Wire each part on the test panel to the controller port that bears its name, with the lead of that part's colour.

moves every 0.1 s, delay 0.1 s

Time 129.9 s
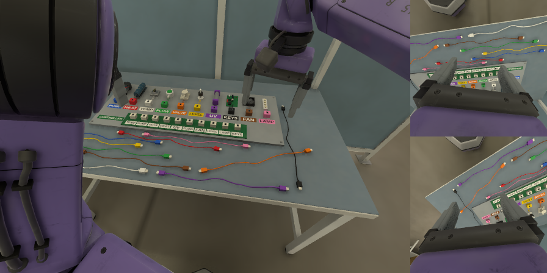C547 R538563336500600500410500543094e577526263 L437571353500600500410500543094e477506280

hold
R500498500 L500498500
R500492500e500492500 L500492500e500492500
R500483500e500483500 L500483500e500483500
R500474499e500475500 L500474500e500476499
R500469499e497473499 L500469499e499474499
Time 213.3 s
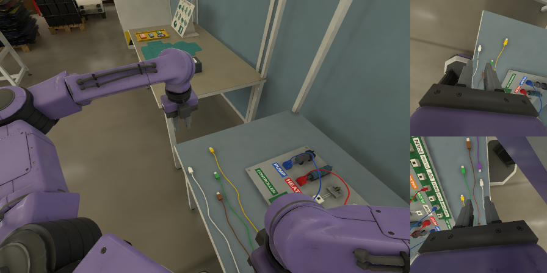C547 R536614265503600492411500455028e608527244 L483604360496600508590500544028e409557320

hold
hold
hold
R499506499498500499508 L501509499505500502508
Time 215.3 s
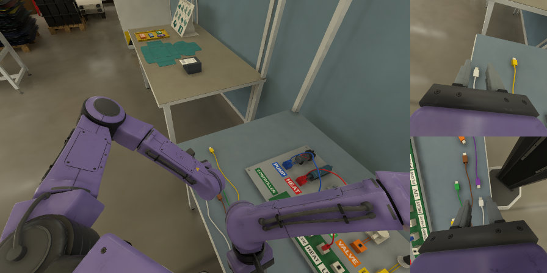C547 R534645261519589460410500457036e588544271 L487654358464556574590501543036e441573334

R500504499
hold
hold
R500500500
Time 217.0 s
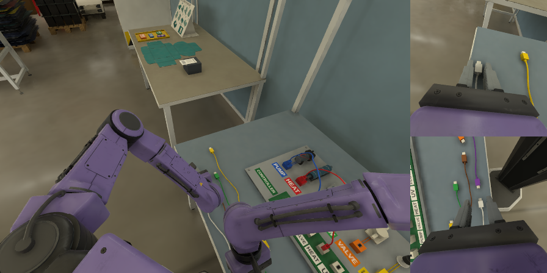C547 R534648261520589458410500457036e588547273 L486667360463550579591500542026e447582335

hold
L499501500
hold
L500498499497500498500
L501491496492500496500
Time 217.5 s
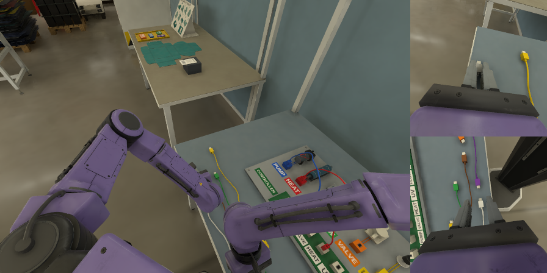C547 R534648261520589458410500457036e587547273 L486667360463550579591500542015e447582335

R499502501497500499500 L503484494486500494500
R499505501493500496500 L504478492482500492500
R499509502488500494500 L504478491480500491500
R499513503484500492500 L504480492480500491500e463484494
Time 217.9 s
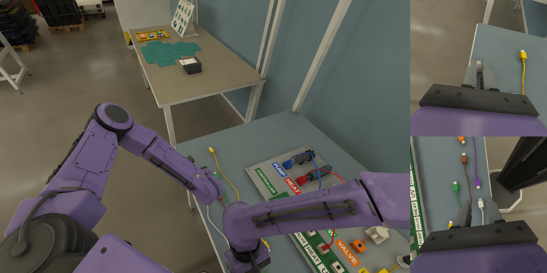C547 R534649261521587455410500457036e586548274 L487662358467563570591500542015e440576335

R499515504482500492500 L503484493479500491500
R499515504481500491500 L503486494479500491500
R499515503481500491500 L503487495479500490500
R498515503482500491500e474538510 L503489494479500490500
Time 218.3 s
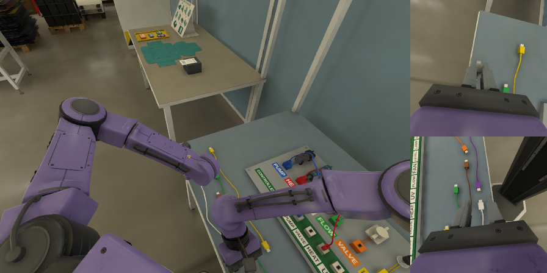C547 R533654262530572438410500457036e577558279 L488656355476582551591500542015e428571331

R498513503484500493500e483538506 L503490495479500490500
R499511503486500494500e488537504 L502491495479500491500
R500508502490500496500e494528501 L503491495480500491500
L502491495480500491500
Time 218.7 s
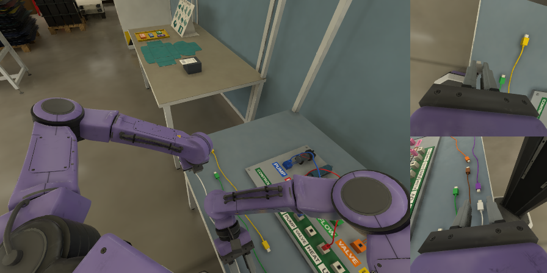C547 R533658263536554424410500457036e569570282 L489651353487595528591500542015e418568328

L502492495481500492500
L502494495484500493500
L502495497489500495500
L501497498494500497500
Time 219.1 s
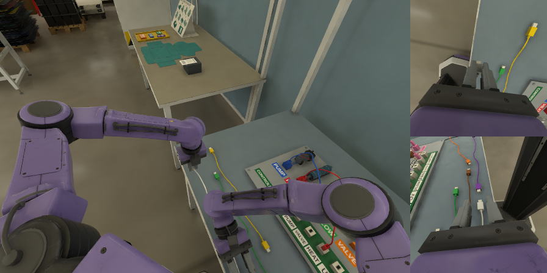C547 R533660264537550422410500457036e568575282 L490649351498600505591500542015e414569326

hold
hold
L500500500
hold
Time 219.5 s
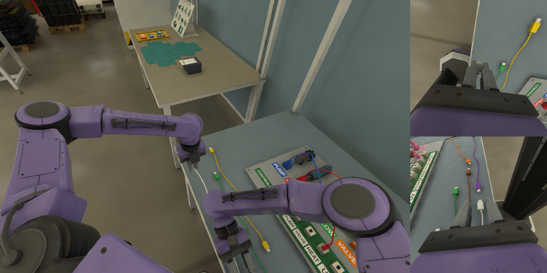C547 R533660264537550422410500457036e568575282 L490649351500600500591500542015e414569325

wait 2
R502508495500500499490e504510499
R503515491e508521498
R504518491500501500500
R503516494500501500500
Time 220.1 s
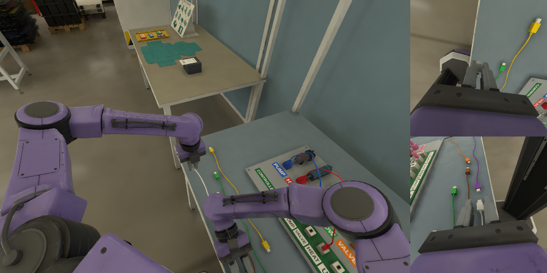C547 R533663262537550422410501457026e570577281 L490648351500600500591500542015e414569325

R502512497
R500508498
R500504499
hold
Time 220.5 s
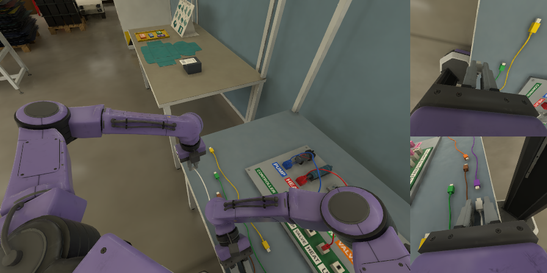C547 R534666261537550421409501458025e571582281 L490648351500600500591500542015e414569325

R500502499500500500475
hold
hold
hold
hold
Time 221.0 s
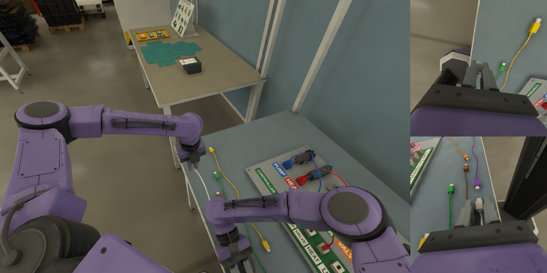C547 R534666261537549421409500458026e570582281 L490648351500600500591500542015e414569325

hold
R501502500
hold
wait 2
R500494503506500503500 L500489500
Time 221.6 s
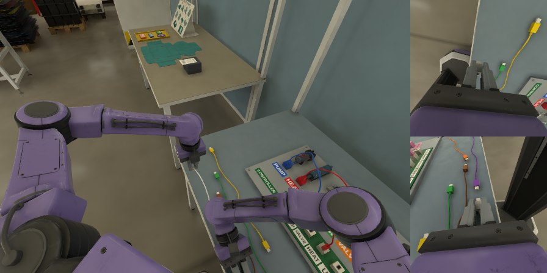C547 R534666261537549421409500458015e570582281 L490648351500600500591500542015e414569325

R498485506512500505500e519479499 L500476500
R497474508517500508500e526467498 L501463500
R496469509519500509500e529462494 L503457499499499500500
R496467510520500509500e529462492 L509454496498499499500e501486499
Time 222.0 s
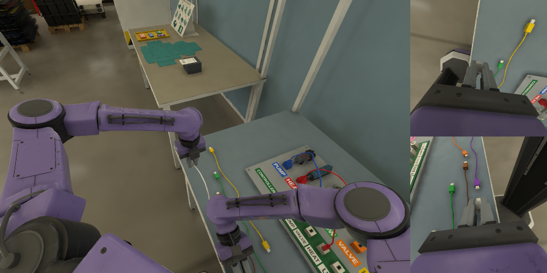C547 R533662262534560428409500458015e576575280 L490641351501600500591499542015e412566324

R497467512520500509500e528463489 L515455494496498498500
R502466514520499509500e532464484 L523459491495497498500
R507462516520499510500e535464479 L528462489494496497500
R514459518520498510500e541465472 L533465487493496496500
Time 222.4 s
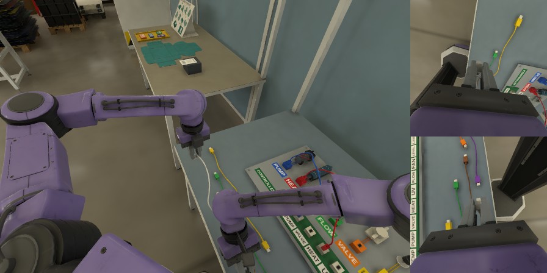C547 R532651266526580446410500457015e587562277 L495626349503600497590499544015e414561324

R520456520519498511500e544467465 L536467486492496495500
R527454522518497510500e547472458 L538470485491496495500
R532453524517497510500e547478452 L539472484491495495500
R536454525516496509500e544485449 L541475484492495495500
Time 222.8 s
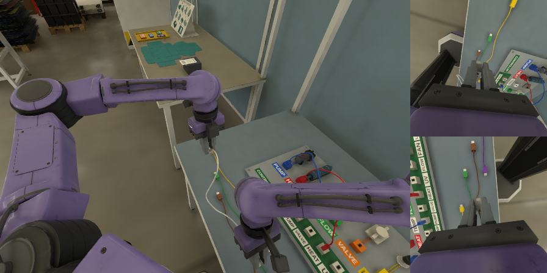C547 R538635274514594468411498455015e603550265 L507613344508599488587499549015e422556327

R538456525514496509500e540492448 L542477483492495494500
R541458526514495508500e536499448 L543480483492495494500
R543460527513495508500e532504449 L544483482492495494500
R544463528514496508500e527509452 L545488482492495495500
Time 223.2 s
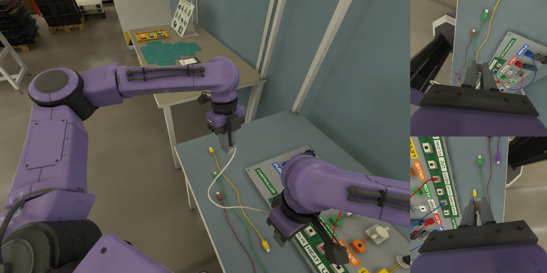C547 R552618283504599487413497450015e619546246 L522605339516596478584498554015e432552330

R546466529514496508500e523514456 L547491481492495495500
R549471531514496508500e519518460 L547496482493495495500
R551477532513496508500e515519466 L546501481493496495500
R552483533513496508500e512520471 L545508482494496496500
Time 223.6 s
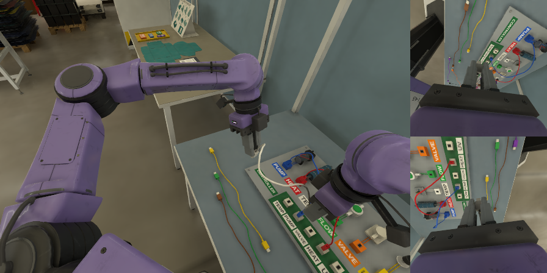C547 R568606294493600504417496445015e628551229 L539601332523593470580499559015e444551332

R553489534513496508500e510521476 L543515483494496496500
R554496535513496507500 L539523485495497496500
R553503535513496507500 L535530487496498497500
R551513535512497506500 L528537489497498498500
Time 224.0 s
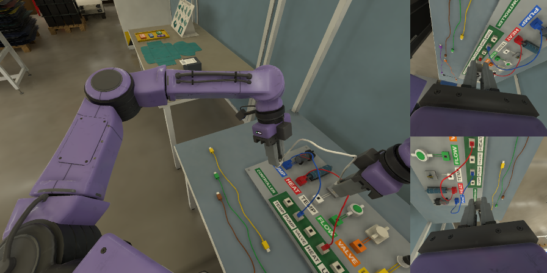C547 R587601307482596519420497440015e632558221 L555605326529589464578500563015e456554333

R549522533511497506500 L523541491
R544533530510498505500 L519544493499499498500
R538541528508498505500e501522506 L517545495500501498500
R530550523506500503500e501525507 L517546497500503499500
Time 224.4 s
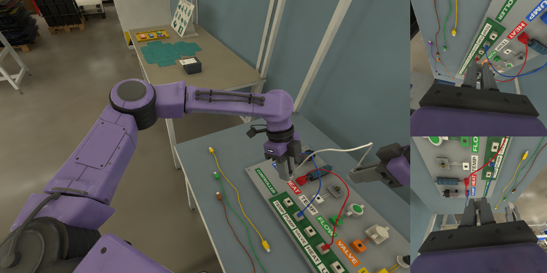C547 R605607319473591531423498436015e633564219 L564619322531587462577501564015e465561333

R523556520505501502500 L517545498500505499500
R515560515504504502500e499514505 L519544500500508500500e529531492
R507563510503508501500 L519543503500511500500
R495559503502513501500 L519537505500513500500
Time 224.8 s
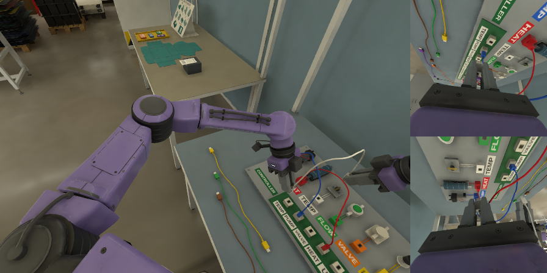C547 R615626326469588537422499437015e633572222 L571635322529587460580501560015e473571331

R485553498502517500500e500519494 L517531507500514499500
R480542494501518500500e500519493 L515524506501513499500
R481530493501515500500e500512495 L511519505501510499500
R488517495500509500500e500505497 L507511503501506500500
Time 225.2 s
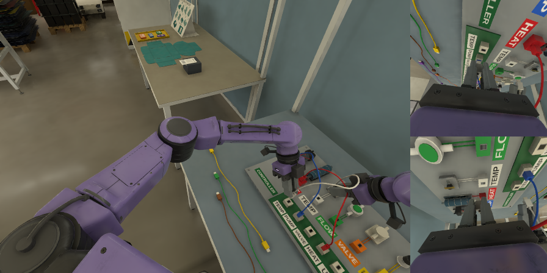C547 R612646326477587544412500452015e633577221 L577648324522586455589501545015e487581325

R493508497500504500500e500501500
hold
hold
hold
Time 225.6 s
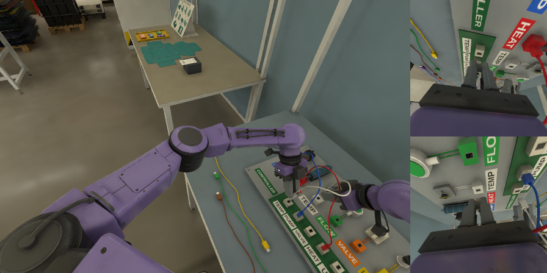C547 R609650325481587546408501460015e633579221 L579651325520587454591500541015e491584321

hold
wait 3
R500507500 L499506499
R500513500 L499512499
R499517500 L499515499
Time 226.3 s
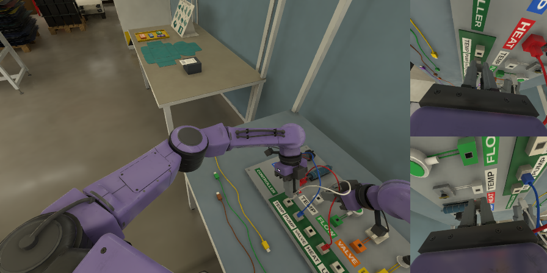C547 R609651325480587546408501460015e633579221 L579651325520587454591500541015e492584322

R499514500 L500513500
R500511500 L500511500
R500509500 L500509500
R500510500 L499510500
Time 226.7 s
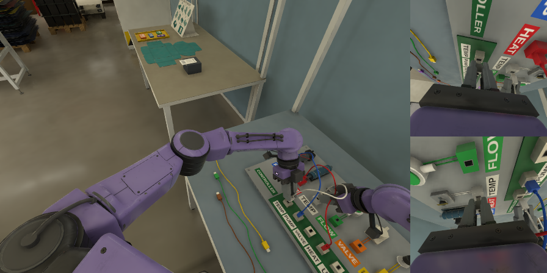C547 R609656325480587545408500460015e633580222 L579656324520587454591500540015e492586320

R499510500 L500510500
R500509500 L500509499
R500508500
hold
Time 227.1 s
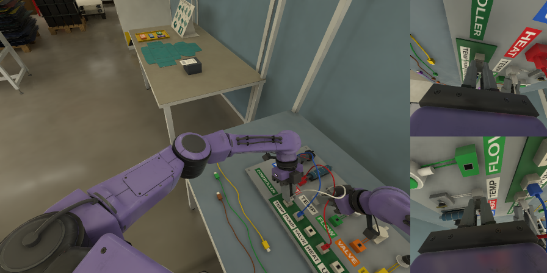C547 R609658326481586547408501460015e633581223 L580658325521586454591500541015e494588320

hold
R500511500 L500510500
R500514500 L500512500
R501516500 L500514500
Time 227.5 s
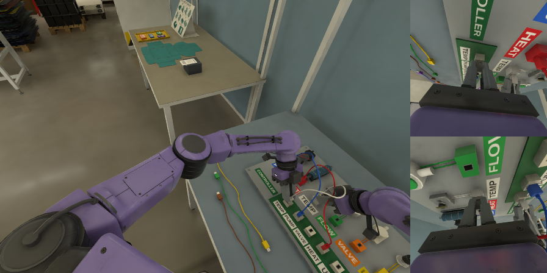C547 R609658326481586547408501460015e633581223 L580658325521586454591499541015e494588320

R501517500 L500516499
hold
hold
hold
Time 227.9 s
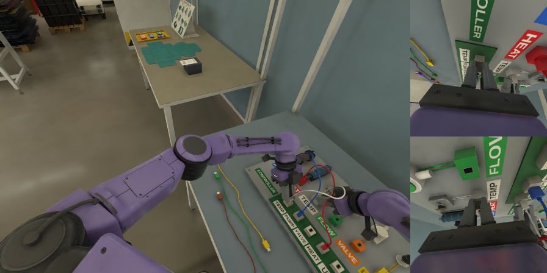C547 R610660326480586548408501460015e633582224 L580659325521586454591499541015e495589320

R501511500 L500510500
R501504500 L500505500
R501498500 L500499500
R501496500 L500497500
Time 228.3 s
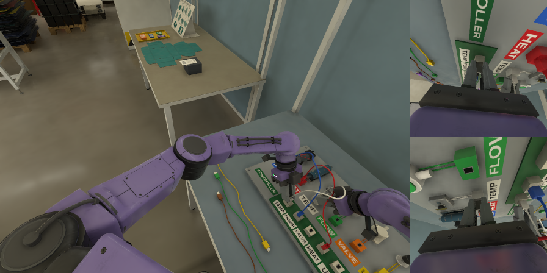C547 R609660326480586547408501460015e633581223 L579659325521586454591500541015e494589319

hold
hold
hold
hold
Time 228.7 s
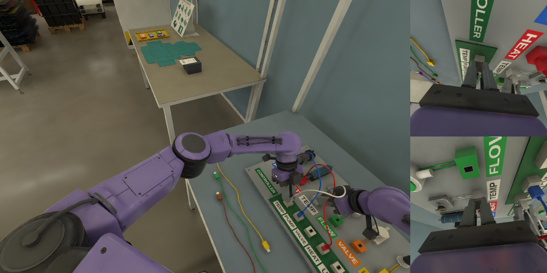C547 R608659325480587545409500459015e632581223 L579659324520587454591500541015e493588319

R501497500501500500513 L500498500500500500513
R501498500501500500521 L500499500500499500521
R500499499501496500500 L500499500500494499500
R500500500500491500500e499507500 L498500499500488499500
R501499501500486500500 L498498500500483499500
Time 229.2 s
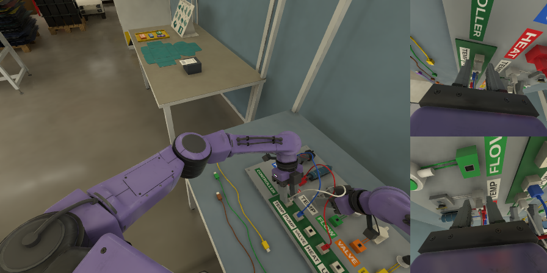C547 R609659325480587545409500458036e632581223 L579659325521587455590500543036e493587320

R501497501500483501500 L496497500500480500500e472493518
R502496499500482501500 L494496501499478500500
R503496498500481501500 L491495502499477500500
R506495498500481500500 L484489502500478500500
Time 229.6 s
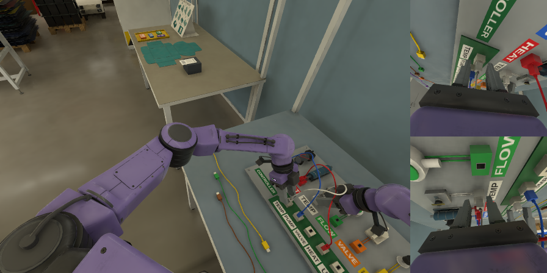C547 R609658325471587540419500442036e632583224 L578658324531587461578500563036e483585326

R510493498500481500500 L477481499500481500500
R517484500500483500500 L474466494502489502500
R522475503500486500500 L476453490503497504500
R523463507499493498500 L484443489505503506500e488454501
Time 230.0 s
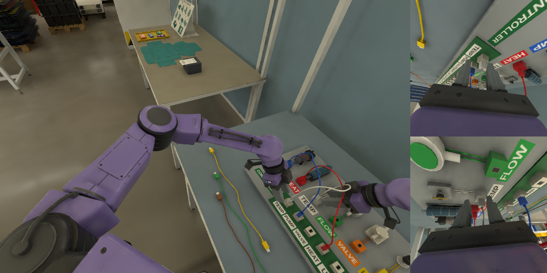C547 R613656325462587532435499424036e631583226 L571651324540587470561499579036e471575332

R520457508497499497500 L490439491507507508500e499458496
R513451508495503495500 L496437494508508510500
R508449507494505493500 L496436498509509511500
R503447505493506492500e499477509 L491439507510510511500
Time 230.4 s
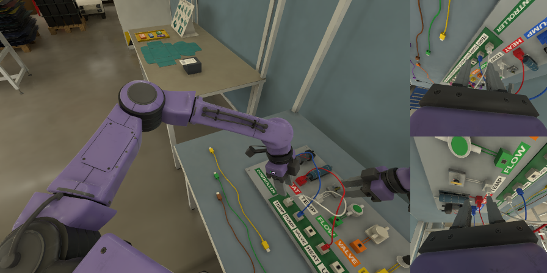C547 R620641327463589528439499421036e631578230 L566630321531592476565499576036e468558332

R501447504492507492500 L482444518511511511500
R496448502491508491500 L472457531511512510500e492477494
R490450499491508491500 L464469542510511509500e484487499
R480456492491508491500 L458483549508510508500
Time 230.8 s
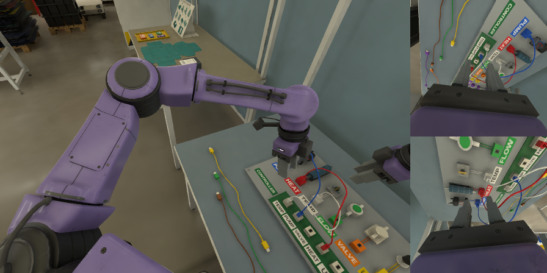C547 R621622329474594522432499427036e630569233 L561610326516598485573498568036e469545328

R470464485490509491500 L456491551507509506500
R462474479491509492500 L455499552506509505500
R458484475492509493500 L455504551506508505500e473507507
R455492473493508495500 L456507551506507504500e474510507
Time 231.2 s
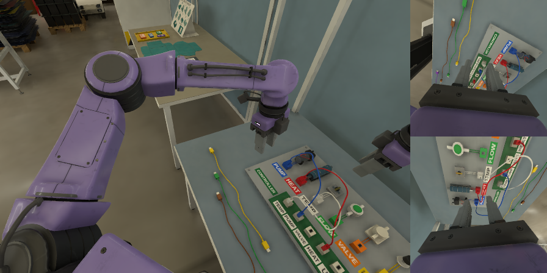C547 R612607324488598514424499435036e629559234 L546606344507600493581498559036e460544329

R454498472493507496500 L457510550506507504500e475511506
R453503472494506497500 L457512551506507504500e477511505
R453506471494506498500 L457513550507506505500e479511504
R453508471495506498500 L457516550508506505500e481512504
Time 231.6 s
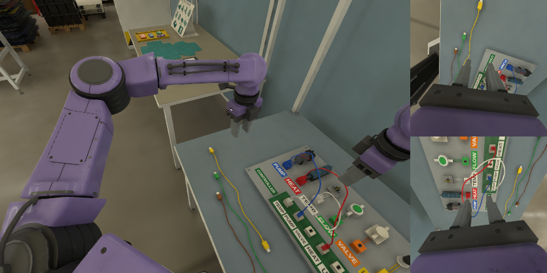C547 R596606314495600507418500442036e628553232 L530609362502600500586498551036e451548331

R453509471495506498500 L458518549511506506500e482512503
R453510471495505498500 L461523547514506507500e483512502
R454512471494505498500 L466527541517505509500e487512502
R455513471494505498500 L477530529519504509500
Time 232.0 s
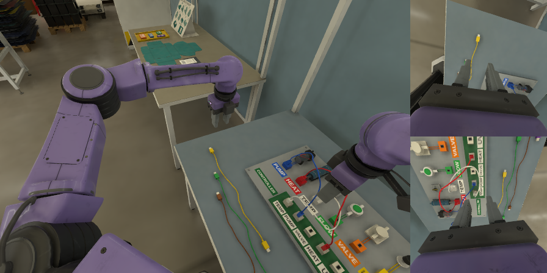C547 R579608304499600501414500449036e626549233 L514615379495599512589499545036e444552332

R456514472493506497500e487489520 L488531517521503509500
R457517472492506497500 L497532506521502509500
R458521474491506496500 L502533500522501509500
R466528479489505495500 L504534498522500509500
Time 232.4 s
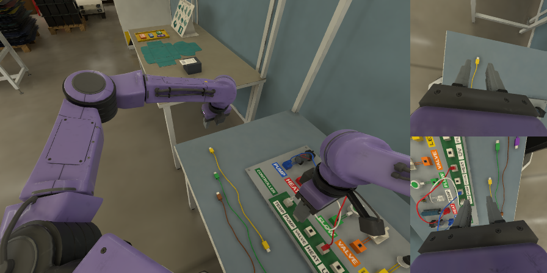C547 R563613294503600493411500455036e621545240 L507627387484592535591500541036e443555333

R475536485486503494500e475504539 L504536498521500509500e526509504
R487543492485502494500e477516540 L504539498521501509500e530516503
R495549497484501494500e478524539 L504542498521501509500e534521502
R500550500485501494500e479527535 L503544498521500509500e538526500
